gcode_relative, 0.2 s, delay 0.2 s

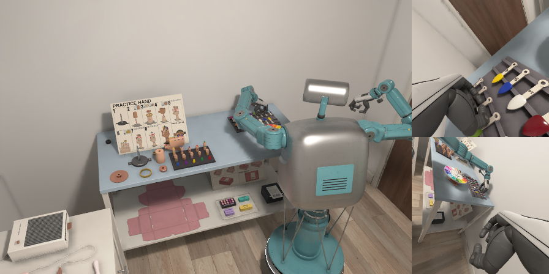R 401 -351 166, 0 0 -100, 67 74 0, 8, tips 17 31 106, 18 63 108, 6 43 74. L 692 146 12, 0 0 -100, -27 96 0, 0, tips 17 -35 107, 19 -54 109, 7 -43 74. Base. Camera -1197 705 1221, 81 -8 -58, -11 -99 -2

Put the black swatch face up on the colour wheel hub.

T1 G91 G1 X0.0 Y0.0 Z0.0 A0.0 B0.0 C0.0 S7.9
T2 G91 G1 X0.0 Y0.0 Z12.1
T2 M100 (thumb) -0.8 -1.9 0.1
T2 M100 (middle) 0.0 0.0 -1.0
